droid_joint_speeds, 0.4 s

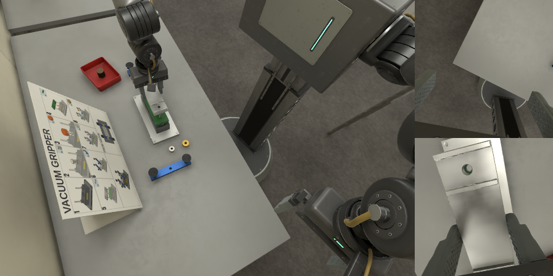R joints 95 35 -111 115 -72 -4 -85, 459 -239 165, 0 0 -100, 96 -28 0, 52. L joints 137 33 -133 95 -74 37 142, 533 342 434, 0 0 -100, 0 -100 0, 110. Torso joints 844. Base. Camera 714 206 840, -38 -25 -89, -73 67 12

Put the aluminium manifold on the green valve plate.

[-0.05, 0.00, -0.01, -0.03, 0.03, -0.04, -0.03, 0.62, 0.00, 0.00, 0.00, 0.00, 0.00, 0.00, 0.00, 0.00, 0.000, 0.000, 0.000, 0.000]
